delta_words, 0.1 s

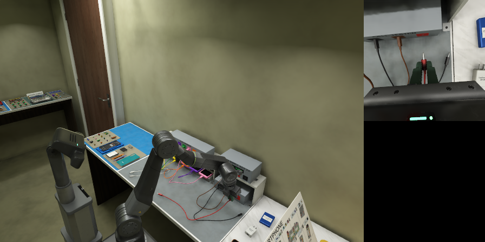R 287 933 960, 20 96 21, 71 0 -70, 10. Base. Camera 1013, 0 43 90, 100 -1 0

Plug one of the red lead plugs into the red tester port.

R right 14 down 28 away 11 tipaway 0 close 10 B500500500
